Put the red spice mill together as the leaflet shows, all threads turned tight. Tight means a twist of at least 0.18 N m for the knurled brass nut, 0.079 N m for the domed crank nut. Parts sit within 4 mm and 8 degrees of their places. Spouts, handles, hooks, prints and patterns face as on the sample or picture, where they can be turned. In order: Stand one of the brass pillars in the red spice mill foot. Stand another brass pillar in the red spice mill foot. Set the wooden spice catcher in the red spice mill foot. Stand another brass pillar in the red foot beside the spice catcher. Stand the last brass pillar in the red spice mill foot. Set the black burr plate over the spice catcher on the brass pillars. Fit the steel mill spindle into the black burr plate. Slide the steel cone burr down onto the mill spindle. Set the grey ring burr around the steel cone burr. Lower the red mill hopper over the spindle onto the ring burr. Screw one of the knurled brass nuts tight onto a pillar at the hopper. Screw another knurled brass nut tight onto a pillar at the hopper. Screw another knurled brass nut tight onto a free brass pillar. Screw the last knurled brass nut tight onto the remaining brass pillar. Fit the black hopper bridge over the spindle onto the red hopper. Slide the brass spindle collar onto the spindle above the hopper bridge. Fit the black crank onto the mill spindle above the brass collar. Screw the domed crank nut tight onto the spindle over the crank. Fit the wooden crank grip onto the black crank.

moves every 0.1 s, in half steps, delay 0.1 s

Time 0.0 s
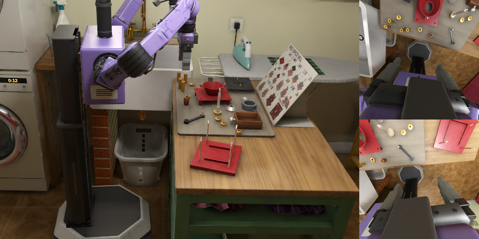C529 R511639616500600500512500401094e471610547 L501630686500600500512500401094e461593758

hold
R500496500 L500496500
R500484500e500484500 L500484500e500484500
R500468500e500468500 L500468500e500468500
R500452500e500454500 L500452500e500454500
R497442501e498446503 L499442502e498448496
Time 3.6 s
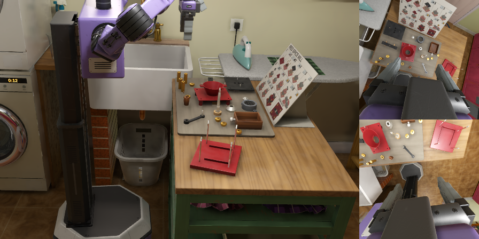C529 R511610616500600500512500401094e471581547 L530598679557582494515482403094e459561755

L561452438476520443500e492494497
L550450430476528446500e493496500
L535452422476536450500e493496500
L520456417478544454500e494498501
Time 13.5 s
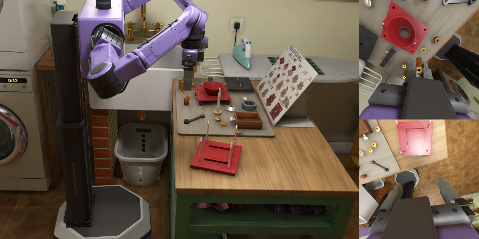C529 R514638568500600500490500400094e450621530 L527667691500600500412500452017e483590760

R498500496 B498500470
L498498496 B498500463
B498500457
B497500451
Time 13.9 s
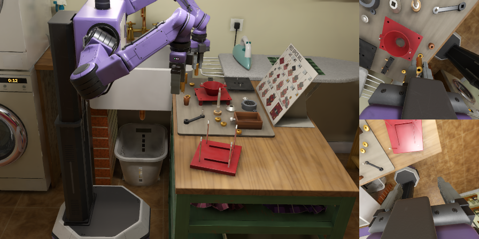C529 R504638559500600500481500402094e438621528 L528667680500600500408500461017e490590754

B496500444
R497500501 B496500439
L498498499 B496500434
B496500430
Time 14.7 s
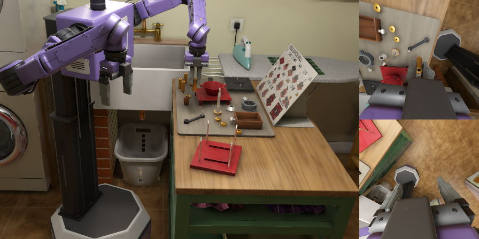C529 R454639533500600500444500417094e383622529 L523667635500600500400500500017e516590719

B495500416
B495500415
B495500415
B494500416
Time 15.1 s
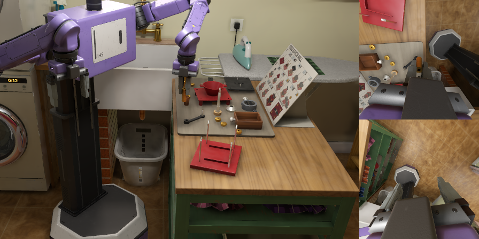C529 R418639527500600500425500434094e349622541 L511667609500600500403500525017e525590692

R499498502 B494500417
B495500419
B496500422
B495500425
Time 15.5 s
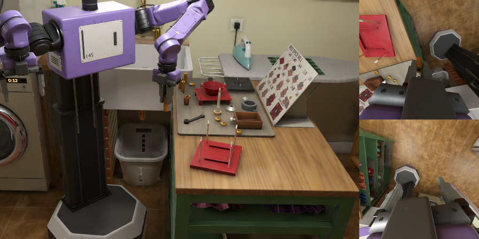C529 R383638531500600500411500454094e319622561 L493667587500600500412500548017e527590664

B495500429
B496500434
B496500439
B496500445
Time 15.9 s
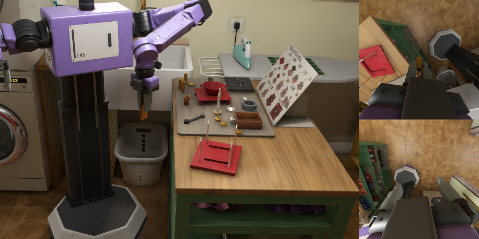C529 R355638540500600500404500473094e298622584 L474667573500600500424500565017e523590640

R503500499 B497500451
B497500458
B498500465
L502500501 B498500472
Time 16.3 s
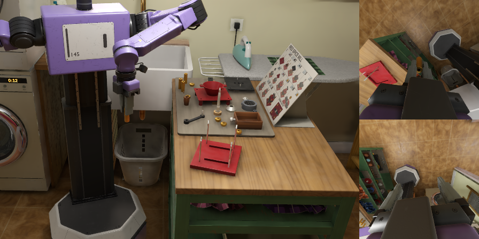C529 R337639550500600500401500487094e287622602 L460667565500600500434500575017e517590624

R503498499 B499500479
B499500486
L504500501
R503500499 B504500497
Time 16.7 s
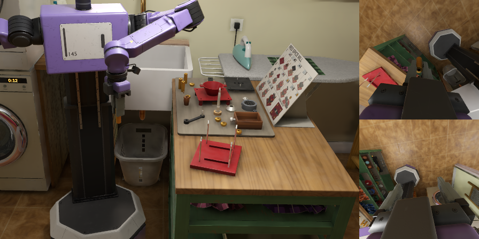C529 R331638554500600500400500493094e282621611 L454667563500600500438500579017e514590617

B514500495
L501500498 B526500490
B537500486
B546499482
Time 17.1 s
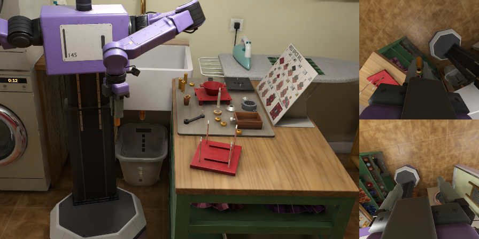C529 R330638550500600499400500495094e283621608 L454667555500600499440501580017e515590610

B555499478
L499500497 B561499476
B564499475
B566499472
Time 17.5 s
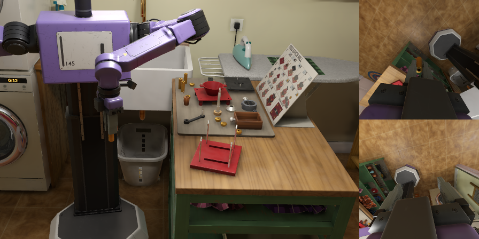C529 R328638531500600500400500502094e285621594 L452667528500600500446500584017e516590581

B566498472
B563498473
B557499476
B550499480
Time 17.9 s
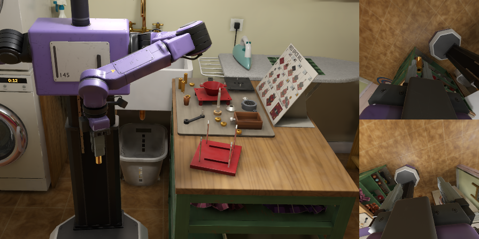C529 R324639510500600500401500510094e286621577 L447668497500600500453500588017e515590545

R500498507 B542499482
B532499486
R501498506 B520500492
B509500498
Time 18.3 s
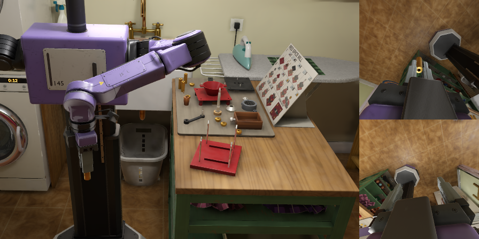C529 R320639498500600500401500515094e286621566 L443668479500600501457500590017e513590521

R502496508 B502500503
B499500509
B499500516
B500500524
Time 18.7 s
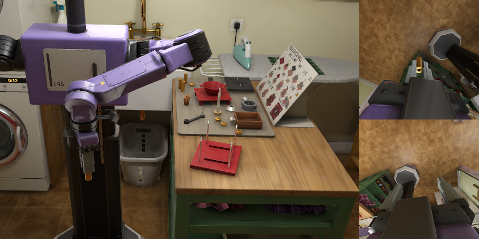C529 R322638496500600500401500513094e286621562 L445667479500600500455500590017e514590519

R502502494 L502502497 B500500532
B500500539
L503498502 B500500546
B500500552
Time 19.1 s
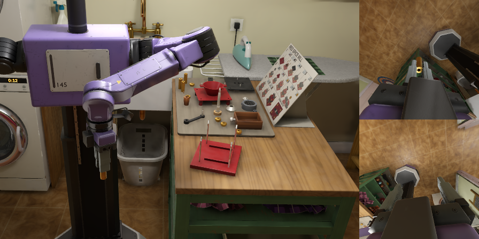C529 R333639486500600500400500503094e289621550 L456668482500600500447500585017e520590528

R502498501 B500500558
L502500501 B500500563
B500500568
L502500501500498500500 B500500573
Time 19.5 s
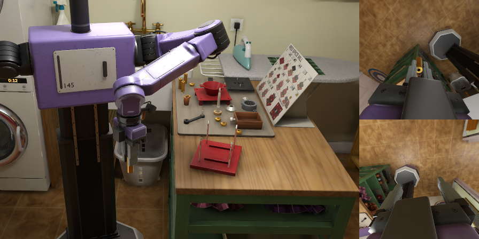C529 R353638472500600500401500485094e298621529 L475667491500600500432500574017e530590547

R503498502 B500500577
B500500579
B500500581
B501500583
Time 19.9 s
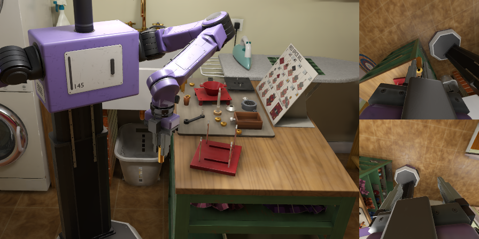C529 R382638461500600500407500463094e316621503 L497667507500600500417500555017e537590573

B501500585
R500500500 B500500585
B500500585
L501498503 B500500583
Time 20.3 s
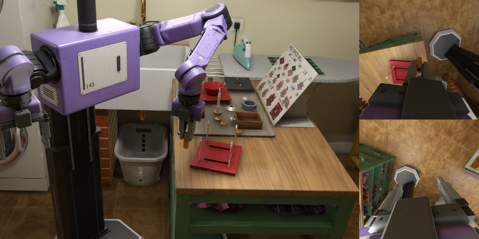C529 R417639455500600500420500441094e341621480 L516667529500600500405500533017e538590603

B500500582
B500500579
B500500576
B500500572
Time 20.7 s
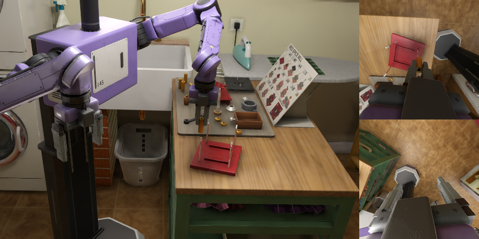C529 R449638459500600500436500423094e371621464 L528667554500600500400500509017e531590632

B500500568
B500500563
B500500558
L498500499 B500500552
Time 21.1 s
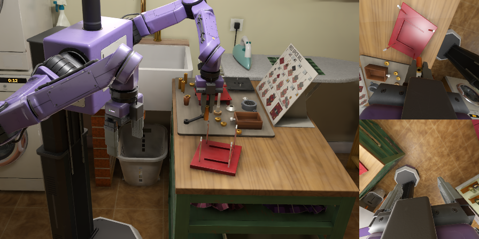C529 R475638468500600500453500412094e398621457 L533667577500600500401500489017e520590654

R498500499 B500500545
B500500538
R497500498 L499498497 B500500531
B500500524
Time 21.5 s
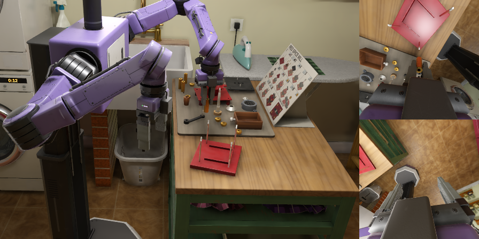C529 R491638476500600500465500406094e417621456 L534667592500600500403500476017e510590668

B500500517
R497500498 L499498497500502500500 B500500510
hold
hold
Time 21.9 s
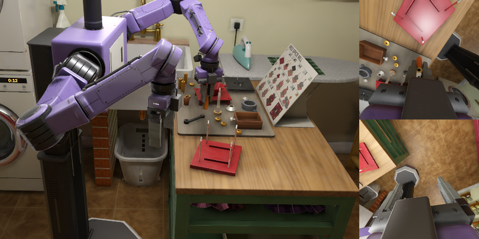C529 R495638479500600500469500405094e424621456 L534667597500600500404500472017e506590673

hold
hold
L499500502
hold
hold
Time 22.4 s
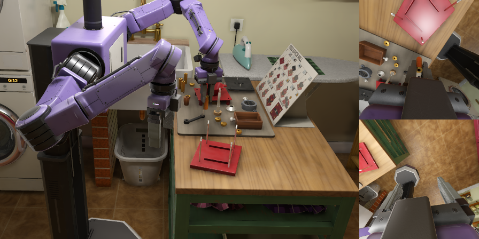C529 R495638479500600500469500405094e424621456 L534667597500600500404500473017e506590672

hold
L507486468500488500500
L513474441500476500500
L514476432500474500500
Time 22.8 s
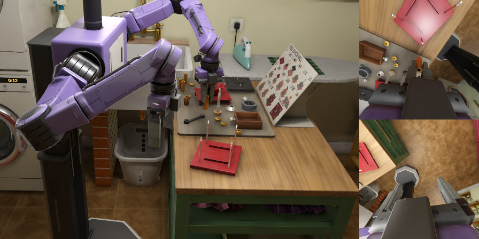C529 R495638479500600500469500405094e424621456 L535666594500600500405500469017e506589671

L511490445498480499500
L506504470
L504512491498496499500e507510490
L501512503e506512499
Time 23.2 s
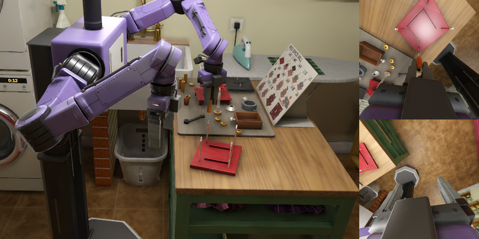C529 R495639479500600500469500405094e424621456 L536665585500600500409500458017e508587661

hold
L500502500
hold
hold
